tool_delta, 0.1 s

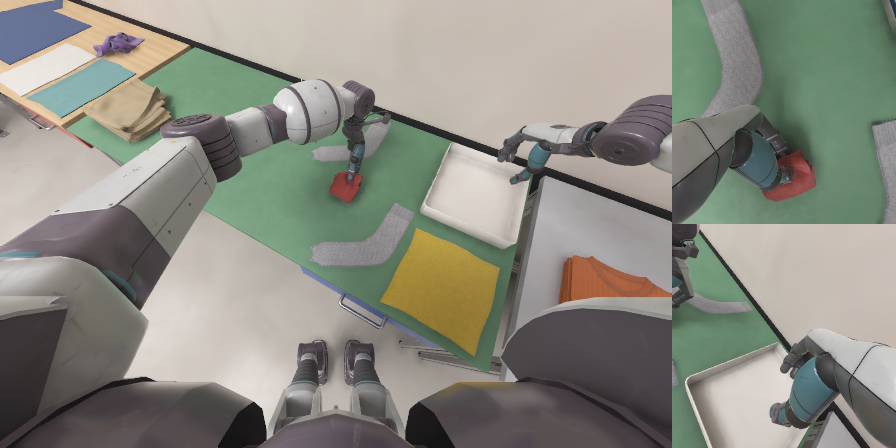R 480 488 424, 0 100 1, -1 -1 100, 55, tips 21 20 153, 30 96 155, 6 96 154. L 57 664 535, -19 64 -74, -16 -76 -62, 9, tips 21 -41 154, 30 -70 155, 6 -70 155. Base. Head 0 63. Camera 1514, 0 89 45, 100 0 0

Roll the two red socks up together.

R500500500500500500501t500500500i500500500m500500500 L498499500500500500491t500497499i500501500m500502499 B500500500
